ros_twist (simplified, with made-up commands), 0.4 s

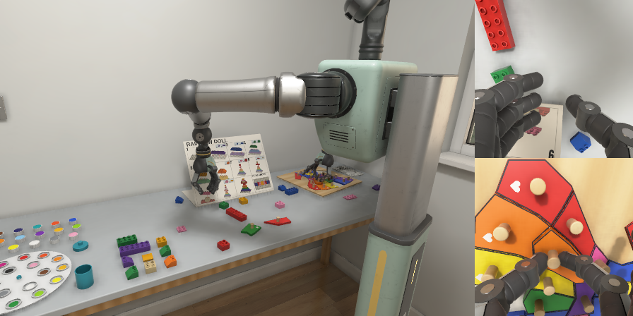R 414 -437 44, 16 4 -99, 98 9 16, 7, tips 0 -14 145, 23 82 143, 0 11 147, -23 88 141. L 560 205 111, -2 -6 -100, 26 96 -7, 24, tips 0 22 145, 23 -20 146, 0 -20 147, -23 -20 147. Base. Camera -341 912 608, 68 -67 -30, -69 -72 3

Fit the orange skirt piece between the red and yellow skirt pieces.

right_twist: {linear: {x: 0.004, y: 0.001, z: -0.005}, angular: {x: -0.11, y: 0.15, z: 0.00}}
right_gripper: {position: 0.000}
right_thumb: {thumb_x: 0.000, thumb_y: 0.000, thumb_z: 0.000}
right_index: {index_x: 0.000, index_y: 0.000, index_z: 0.000}
right_middle: {middle_x: 0.000, middle_y: 0.000, middle_z: 0.000}
right_ring: {ring_x: 0.000, ring_y: 0.000, ring_z: 0.000}
left_twist: {linear: {x: 0.000, y: 0.000, z: 0.000}, angular: {x: 0.00, y: 0.00, z: 0.00}}
left_gripper: {position: 0.024}
left_thumb: {thumb_x: 0.000, thumb_y: 0.000, thumb_z: 0.000}
left_index: {index_x: 0.000, index_y: 0.000, index_z: 0.000}
left_middle: {middle_x: 0.000, middle_y: 0.000, middle_z: 0.000}
left_ring: {ring_x: 0.000, ring_y: 0.000, ring_z: 0.000}
cmd_vel: {linear: {x: 0.000, y: 0.000}, angular: {z: 0.000}}
